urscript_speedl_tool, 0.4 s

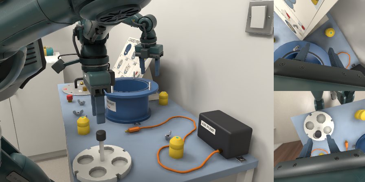R -99 249 541, 2 100 -1, -37 2 93, 44. L 58 242 972, 7 99 14, 87 1 -49, 58. Base. Camera 402, 0 32 95, 100 0 0

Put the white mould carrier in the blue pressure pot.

speedl(in_tool([0.000, 0.000, 0.000, 0.00, 0.00, 0.00]), a=5) # right
rq_move(154) # right
speedl(in_tool([0.000, 0.000, 0.000, 0.00, 0.00, 0.00]), a=5) # left
rq_move(121) # left
set_base([-0.020, -0.018, 0.000])
